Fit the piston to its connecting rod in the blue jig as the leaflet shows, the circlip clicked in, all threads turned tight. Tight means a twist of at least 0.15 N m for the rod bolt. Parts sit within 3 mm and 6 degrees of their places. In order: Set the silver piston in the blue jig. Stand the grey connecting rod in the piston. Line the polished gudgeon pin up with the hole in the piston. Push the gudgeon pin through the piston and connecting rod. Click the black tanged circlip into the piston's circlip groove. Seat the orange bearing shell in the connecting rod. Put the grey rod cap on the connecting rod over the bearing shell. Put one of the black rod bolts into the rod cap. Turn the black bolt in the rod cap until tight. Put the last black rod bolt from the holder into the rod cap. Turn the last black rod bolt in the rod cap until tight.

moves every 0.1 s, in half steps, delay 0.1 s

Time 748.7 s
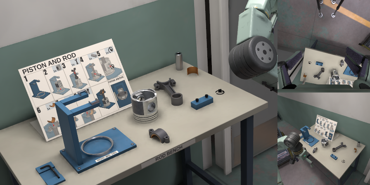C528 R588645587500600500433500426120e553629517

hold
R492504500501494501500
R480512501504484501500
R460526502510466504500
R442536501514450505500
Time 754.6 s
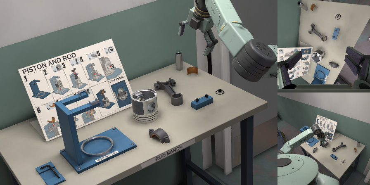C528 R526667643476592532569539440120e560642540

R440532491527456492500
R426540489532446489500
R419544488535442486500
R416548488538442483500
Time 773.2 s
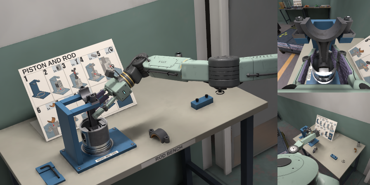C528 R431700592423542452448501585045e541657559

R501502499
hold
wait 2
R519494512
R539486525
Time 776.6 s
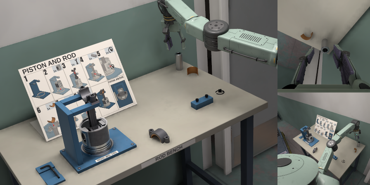C528 R514708742510598518411501546058e550664653

R505510515
hold
hold
hold
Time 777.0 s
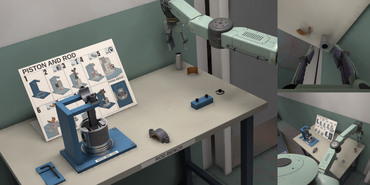C528 R516711747510598518411501546058e554665658

hold
hold
R497518503
R496538502500498500500
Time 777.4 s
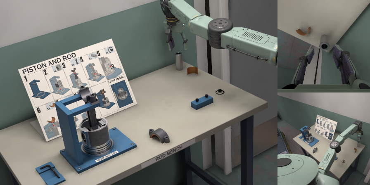C528 R516711746510598518411500546058e554665657

R497554500
R497558500
R500550500
R500538500501500501464
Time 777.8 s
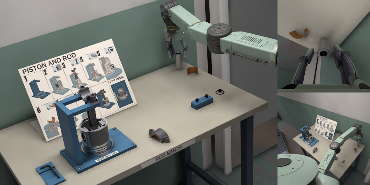C528 R516721747509598518411500545058e553670657

R500518500
R500506500501500499500
hold
R500502500
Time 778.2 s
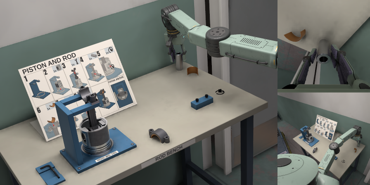C528 R516726747509598519411500545040e551673655

hold
hold
R500480500
R497458494
